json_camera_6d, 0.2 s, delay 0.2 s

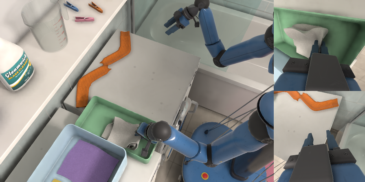R 170 -342 1389, -69 43 58, -7 -84 53, 47. L 11 201 1167, -37 21 90, 79 59 18, 11. Base. Camera 1995, 0 -53 -85
{"right": {"position": [0.170, -0.342, 1.389], "rotation": [-0.721, -0.322, -0.614, -0.075, -0.844, 0.531], "gripper": 0.047}, "left": {"position": [0.011, 0.201, 1.167], "rotation": [0.494, -0.780, 0.384, 0.787, 0.589, 0.183], "gripper": 0.011}, "base": [0.000, 0.000, 0.000]}

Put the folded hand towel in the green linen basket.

{"right": {"position": [0.170, -0.342, 1.389], "rotation": [-0.721, -0.322, -0.614, -0.075, -0.844, 0.531], "gripper": 0.047}, "left": {"position": [0.011, 0.201, 1.168], "rotation": [0.494, -0.780, 0.383, 0.788, 0.588, 0.181], "gripper": 0.040}, "base": [0.000, 0.000, 0.000]}
